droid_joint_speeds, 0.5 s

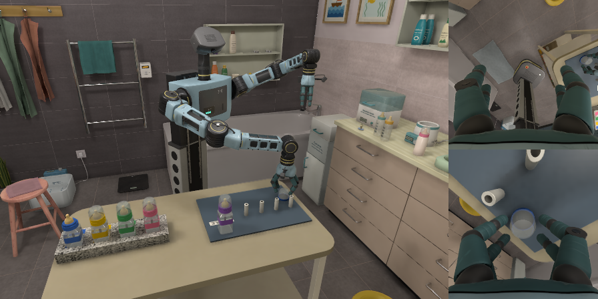R joints 70 -3 -78 43 -113 84 24, 562 0 56, 0 0 -100, -93 -36 0, 47, tips 19 -31 131, 19 32 131, -19 32 131, -19 -31 131. L joints 130 70 -105 99 -73 110 -28, 428 365 369, 0 0 -100, 52 -86 0, 112, tips 19 66 131, 19 -66 131, -19 -66 131, -19 66 131. Torso joints 720. Base. Camera 1104 -968 757, -62 66 -42, 73 69 0

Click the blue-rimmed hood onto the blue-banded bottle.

[-0.04, -0.05, -0.02, -0.11, -0.01, -0.07, -0.05, 0.58, 0.000, 0.000, 0.000, 0.000, 0.000, 0.000, 0.000, 0.000, 0.000, 0.000, 0.000, 0.000, 0.00, 0.00, 0.00, 0.00, 0.00, 0.00, 0.00, 0.00, 0.000, 0.000, 0.000, 0.000, 0.000, 0.000, 0.000, 0.000, 0.000, 0.000, 0.000, 0.000, 0.000, 0.000, 0.000, 0.000]
